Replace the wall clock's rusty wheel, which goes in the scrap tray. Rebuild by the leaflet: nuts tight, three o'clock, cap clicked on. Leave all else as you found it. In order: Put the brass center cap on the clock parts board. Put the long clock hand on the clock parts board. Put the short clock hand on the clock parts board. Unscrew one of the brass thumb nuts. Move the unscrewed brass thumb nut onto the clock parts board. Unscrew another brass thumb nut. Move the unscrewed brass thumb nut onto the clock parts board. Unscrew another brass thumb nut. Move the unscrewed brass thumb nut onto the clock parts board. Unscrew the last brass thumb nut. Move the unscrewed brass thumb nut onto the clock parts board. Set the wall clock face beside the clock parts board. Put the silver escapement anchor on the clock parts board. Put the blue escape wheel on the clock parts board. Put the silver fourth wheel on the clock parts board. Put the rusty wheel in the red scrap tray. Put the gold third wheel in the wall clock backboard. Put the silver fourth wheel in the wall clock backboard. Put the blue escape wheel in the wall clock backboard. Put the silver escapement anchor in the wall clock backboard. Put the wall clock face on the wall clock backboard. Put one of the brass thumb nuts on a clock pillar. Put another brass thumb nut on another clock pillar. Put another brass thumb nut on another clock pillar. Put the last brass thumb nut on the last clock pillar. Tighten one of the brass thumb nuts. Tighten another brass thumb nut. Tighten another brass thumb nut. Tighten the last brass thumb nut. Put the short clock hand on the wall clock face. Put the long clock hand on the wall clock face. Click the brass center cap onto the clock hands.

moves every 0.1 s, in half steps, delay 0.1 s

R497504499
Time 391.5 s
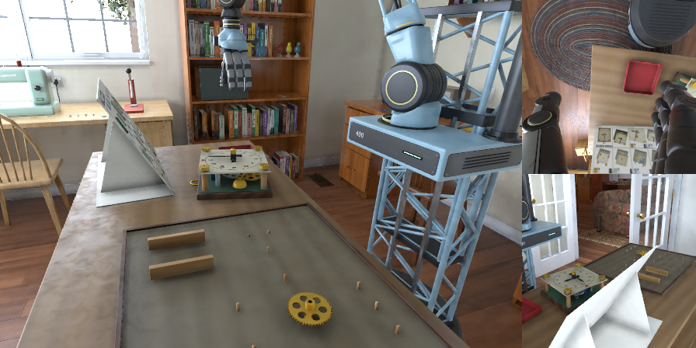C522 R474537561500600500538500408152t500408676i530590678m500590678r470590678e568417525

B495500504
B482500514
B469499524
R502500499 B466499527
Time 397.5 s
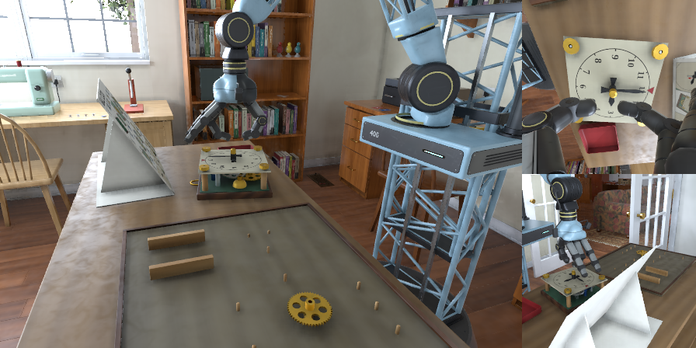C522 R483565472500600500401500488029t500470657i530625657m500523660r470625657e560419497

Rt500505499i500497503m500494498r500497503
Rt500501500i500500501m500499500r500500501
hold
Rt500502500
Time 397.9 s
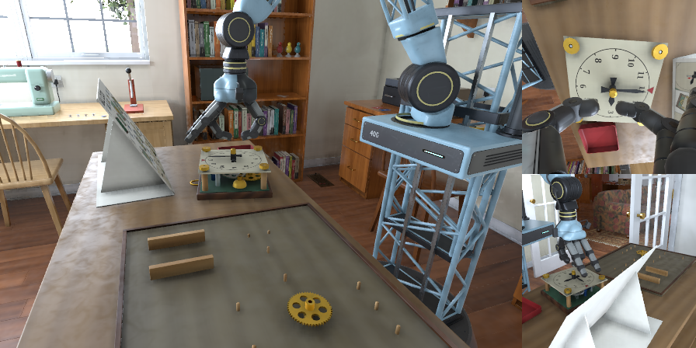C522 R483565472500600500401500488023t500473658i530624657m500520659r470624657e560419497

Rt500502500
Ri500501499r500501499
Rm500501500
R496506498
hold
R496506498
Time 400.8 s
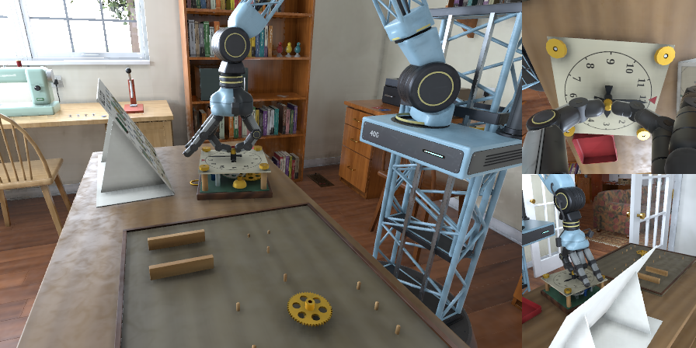C522 R481573470500600500401500488008t500482657i530619662m500513659r470619662e552423496

Rt500516491i500495504m500475484r500495504
Ri500495503r500495503
Rt500516491i500493504m500474483r500493504
R498502500i500495503r500495503
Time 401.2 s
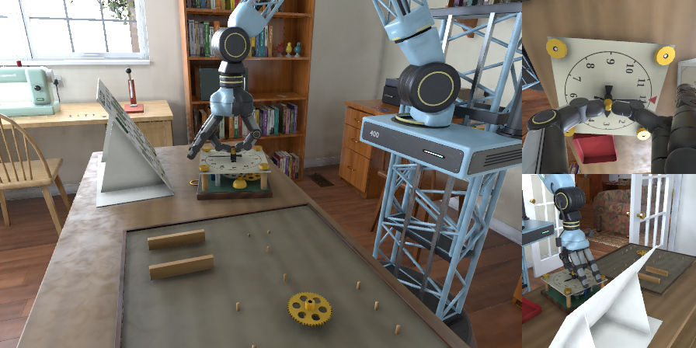C522 R481573470500600500401500488007t500482657i530610669m500513659r470610669e552423496

R498500500i500493504r500493504
R498498500i500493504r500493504
R498496500
R498494500i500495502r500495502
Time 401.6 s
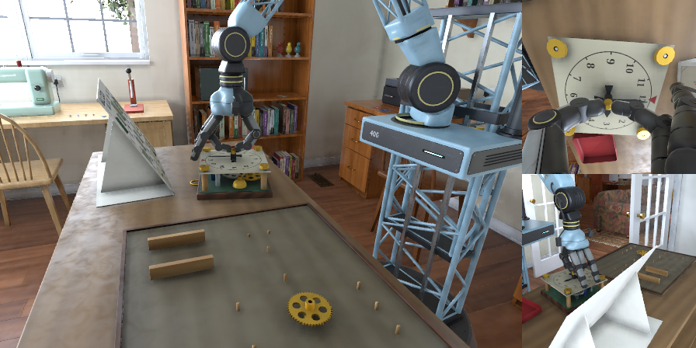C522 R481573471500600500401500488007t500483658i530602673m500513660r470602673e553423496

R498492500
R498492500i500497501m500474481r500497501
R496496498i500496502r500496502
R496494498
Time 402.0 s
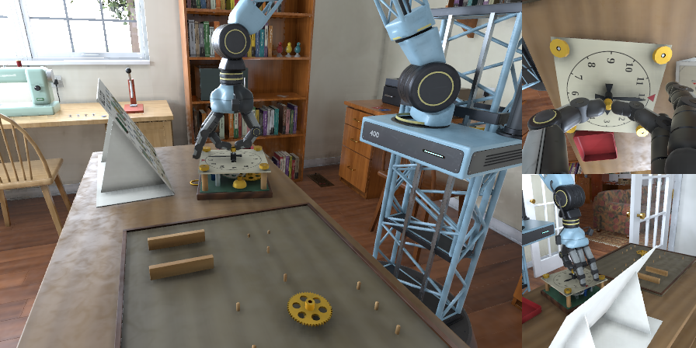C522 R481571471500600500401500488007t500483658i530598675m500513660r470598675e554422496

R498490500
R498484500
R498482500
R498488498
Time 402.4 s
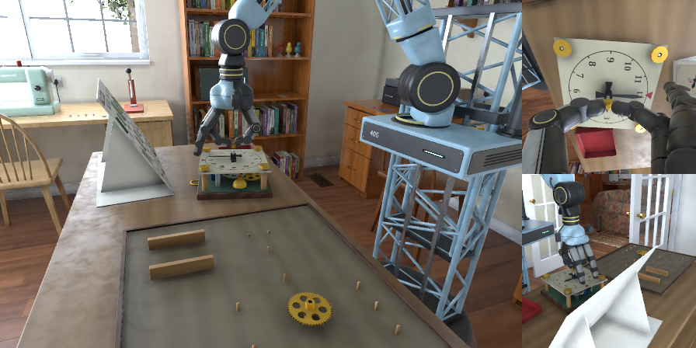C522 R481568471500600500401500488007t500483658i530595677m500513660r470595677e555421496

hold
hold
R498486494500498500500
R503472484500496500500
R513472455500488500500
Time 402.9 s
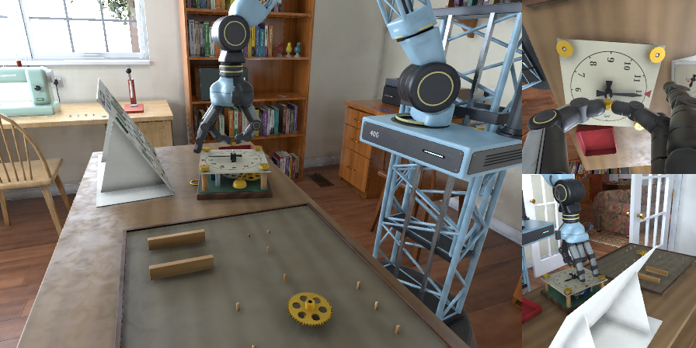C522 R481566470500600500401500488007t500483658i530595677m500513660r470595677e557420496

R522486425500480500500
R525498403500474500500
R530502396502474500500e525486477
R532502394500472498500
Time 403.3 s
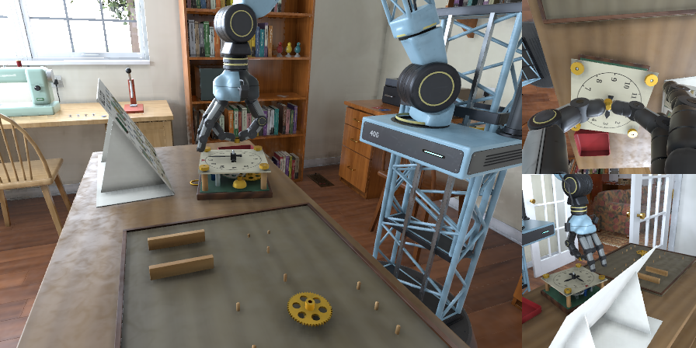C522 R486561455500600500404500473007t500483658i530595677m500513660r470595677e560418491

R532504394500472498500
R532508396500472500500
R532516396500472500500
R530534402500474500500
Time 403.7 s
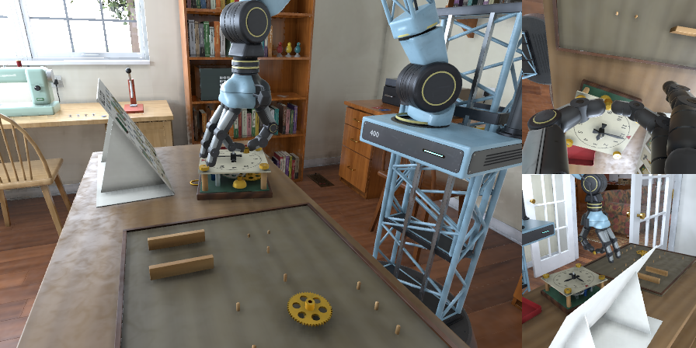C522 R492562437500600501409500457007t500483658i530595677m500513660r470595677e559419486

R525552409500476500500
R520576429500482500500
R515590449498486500500
R508598470
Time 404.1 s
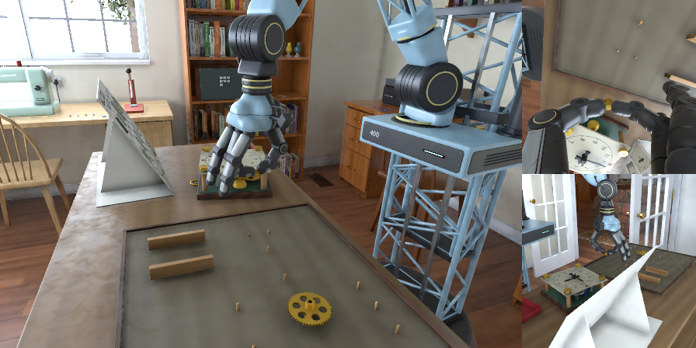C522 R498571419500600502418501443007t500483658i530595677m500513660r470595677e552424476

R503594486498496500500e469526480
R500576494e481518489
R498554500e492508494
R498536500e504496496
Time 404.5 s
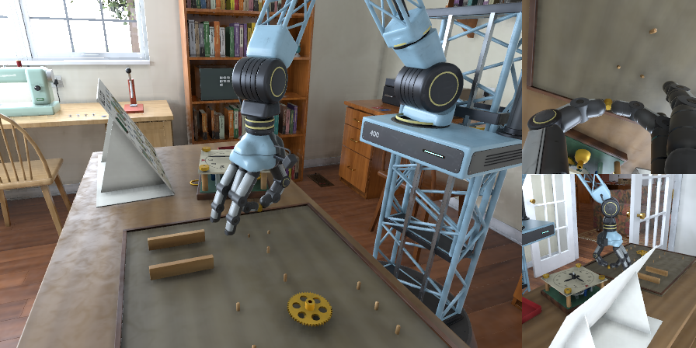C522 R500589415500600501420501440007t500483658i530595677m500513660r470595677e541433470

R498526500t500512493m500479486e510492499
R500520500t500504498m500492496e514490501
Rt500499500m500500501e512492501
Rm500501500
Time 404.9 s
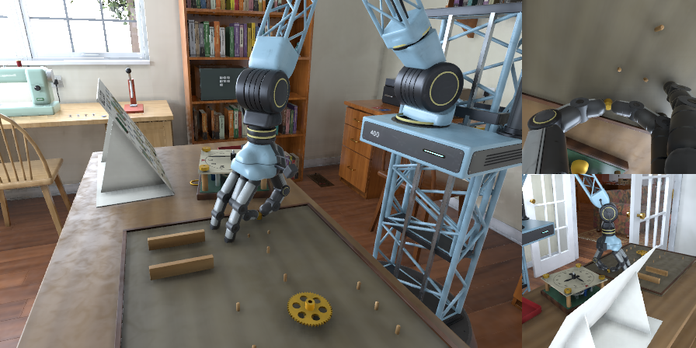C522 R500593415498600499420498440007t500483658i530595676m500513661r470595676e540434469

Rt500499500
Rt500498500m500502500
Rt500496500m500504500
Rt500494500i500506497m500507500r500506497
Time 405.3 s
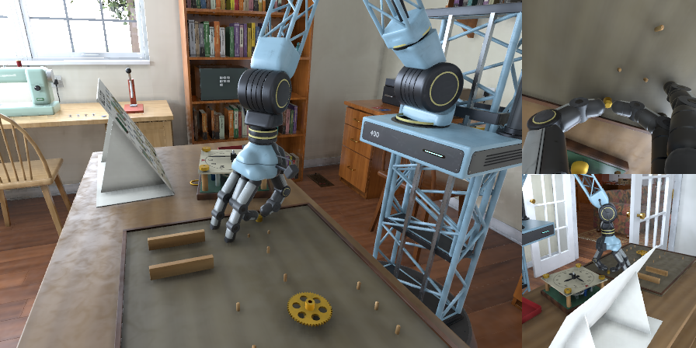C522 R500593415497600499420497440009t500482658i530595676m500514661r470595676e540433469

Rt500494500i500514493m500508499r500521487
Rt500496500i500524485r500521487
R496510500r500517489
Ri500516488m500501500r500515489
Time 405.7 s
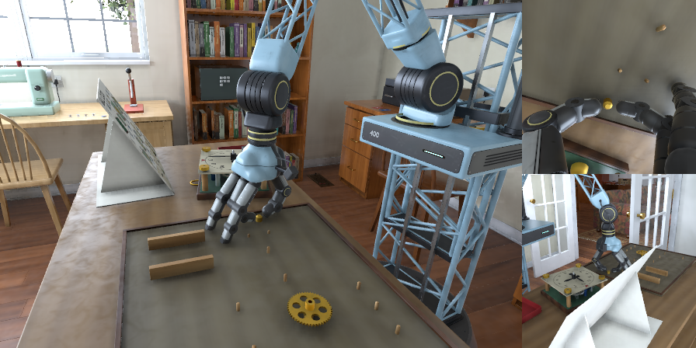C522 R500594415498600500420498440022t500476658i530609669m500522660r470611667e539434468

Ri500511491r500509493
Ri500506495
Ri500501499
hold
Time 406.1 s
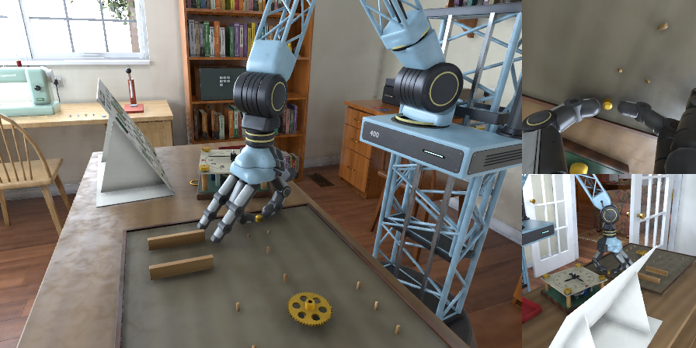C522 R500594415500600501420501440024t500475658i530624657m500523660r470624657e538435468

hold
R498484500
R498462500
R496432504500498500500
R495414510500494500500
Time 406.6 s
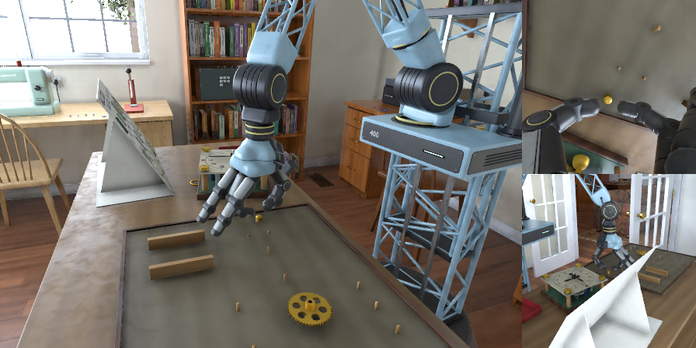C522 R500589415500600501420500440024t500475658i530624657m500523660r470624657e540433469

R489400521500488500500
R486400537500480498500
R477412557500468498500
R472428577500460498500
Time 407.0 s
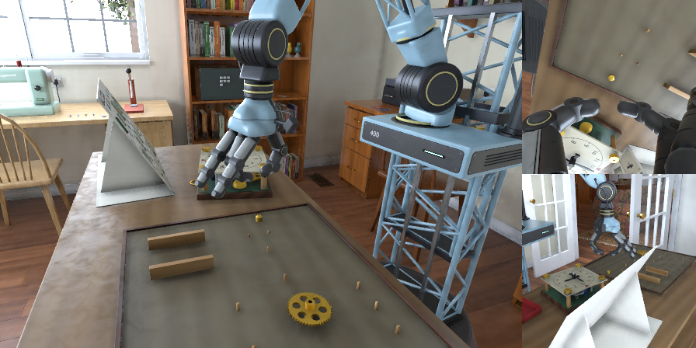C522 R498569421499600501427500432024t500475658i530624657m500523660r470624657e551424478

R467450592500452498500e556466577
R464468602500446498500
R462488608500442496500
R462496608500440498500
